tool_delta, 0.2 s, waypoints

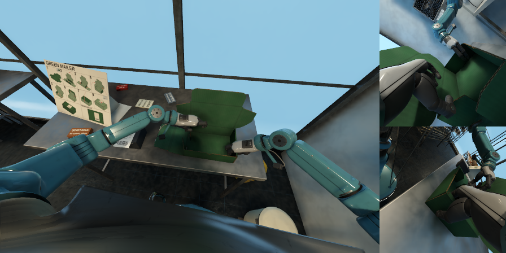R 219 566 267, 3 98 21, -99 0 14, 8, tips 19 46 123, 21 70 126, 4 68 124. L 42 510 370, 47 86 21, -88 46 8, 34, tips 18 -11 108, 16 -78 108, 7 -43 74. Base. Head 11 53. Camera 596, 0 80 60, 100 0 0

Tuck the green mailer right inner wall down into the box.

R498502500499500501492t495508493i500480494m500486497 L503505508501501500504t501505498i500500500m500499500
